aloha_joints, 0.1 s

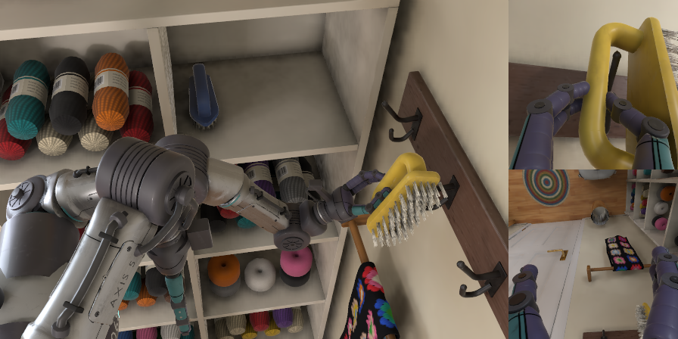R joints 161 15 67 70 -28 -112 -36, 235 -70 292, 6 0 -100, 0 100 0, 83, tips 0 -50 96, 8 49 97, -8 49 97. L joints 119 -9 2 77 1 87 92, 537 110 187, 76 -12 63, -14 -99 0, 10, tips 0 12 95, 8 -8 97, -8 -10 97. Torso joints 809. Camera 269 -363 798, 10 65 -75, 99 -15 0
[2.082, -0.149, 0.035, 1.340, 0.025, 1.522, 1.597, 0.12, 0.000, 0.012, 0.095, 0.008, -0.008, 0.097, -0.008, -0.010, 0.097, 2.815, 0.261, 1.176, 1.229, -0.494, -1.947, -0.623, 1.00, 0.000, -0.050, 0.096, 0.008, 0.049, 0.097, -0.008, 0.049, 0.097, 0.809]

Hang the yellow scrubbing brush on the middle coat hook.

[1.982, -0.139, 0.025, 1.148, 0.016, 1.400, 1.591, 0.00, 0.000, -0.016, 0.077, 0.008, 0.016, 0.082, -0.008, 0.018, 0.078, 2.816, 0.262, 1.176, 1.231, -0.493, -1.947, -0.622, 1.00, 0.000, -0.050, 0.096, 0.008, 0.049, 0.097, -0.008, 0.049, 0.097, 0.809]
